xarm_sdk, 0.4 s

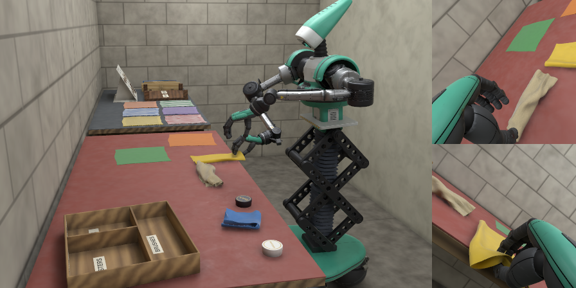R 440 35 17, 67 10 -74, 73 10 68, 12, tips 15 33 124, 21 59 125, 4 61 125, -12 58 122, -28 60 109. L 510 336 186, 16 -7 -98, -87 46 -17, 40, tips 15 -19 125, 21 -74 125, 4 -74 125, -13 -75 122, -28 -77 109. Base. Camera 864 1977 641, -16 -95 -28, -99 16 0
right.set_servo_cartesian([439.9, 35.5, 16.8, 137.5, -0.6, 98.1])
right.set_gripper_position(104)
right.move_thumb(15.1, 33.1, 124.0)
right.move_index(20.8, 59.2, 125.3)
right.move_middle(4.0, 60.5, 125.1)
right.move_ring(-12.4, 57.8, 122.1)
right.move_little(-28.0, 59.8, 109.1)
left.set_servo_cartesian([510.4, 336.1, 186.3, -170.0, 0.9, -117.7])
left.set_gripper_position(353)
left.move_thumb(14.8, -19.4, 124.6)
left.move_index(21.1, -74.4, 125.2)
left.move_middle(4.0, -74.0, 125.2)
left.move_ring(-12.7, -74.6, 121.9)
left.move_little(-27.8, -76.7, 109.5)
base.move(0.0, 0.0, 0.0)

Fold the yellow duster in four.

right.set_servo_cartesian([437.6, 35.3, 17.8, 137.5, -0.6, 98.1])
right.set_gripper_position(28)
right.move_thumb(15.7, 40.6, 122.6)
right.move_index(20.8, 53.7, 124.3)
right.move_middle(4.0, 56.0, 125.1)
right.move_ring(-12.4, 53.2, 122.1)
right.move_little(-27.9, 55.3, 109.0)
left.set_servo_cartesian([510.4, 336.1, 186.2, -170.0, 0.9, -117.7])
left.set_gripper_position(351)
left.move_thumb(14.6, -19.6, 124.7)
left.move_index(21.1, -74.5, 125.2)
left.move_ring(-12.8, -74.5, 121.8)
left.move_little(-27.7, -76.5, 109.5)
base.move(0.0, 0.2, 0.0)
